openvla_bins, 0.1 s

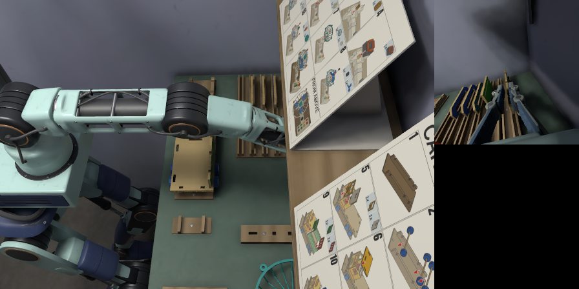R 269 -141 1231, 6 -55 83, 100 -1 -8, 13. Base. Camera 1024, -7 -57 -82

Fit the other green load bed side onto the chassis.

128 127 134 128 128 128 24 128 128 128
